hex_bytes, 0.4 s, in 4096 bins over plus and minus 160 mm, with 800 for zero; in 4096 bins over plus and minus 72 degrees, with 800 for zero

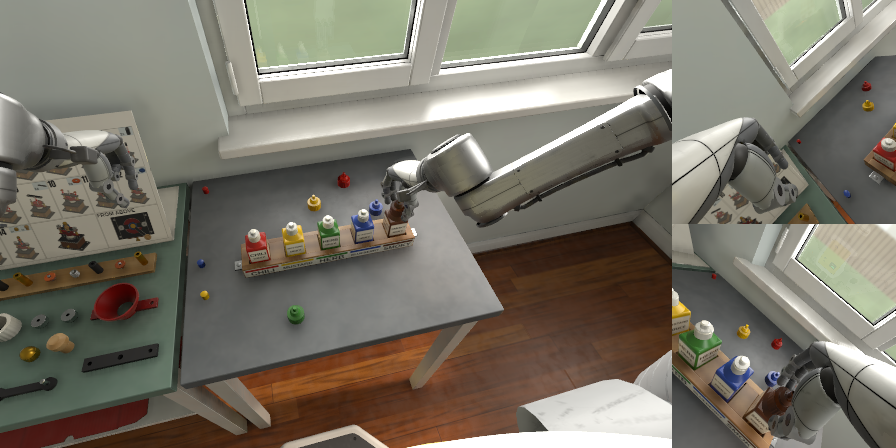R 137 546 488, 1 100 0, -36 1 93, 42, tips 14 22 134, 26 79 135, 7 80 135, -11 44 71. L -358 406 398, 0 100 0, 2 0 -100, 13, tips 15 -30 134, 16 -71 135, 7 -47 80, -11 -44 71. Base. Head -13 51. Camera 656, 0 78 63, 100 0 0

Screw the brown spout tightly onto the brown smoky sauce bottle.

80B8098027FA7FB2CA996800800800800800800800800800800800800800800800800800800E07800800800800800800800800800800800800800800800800800
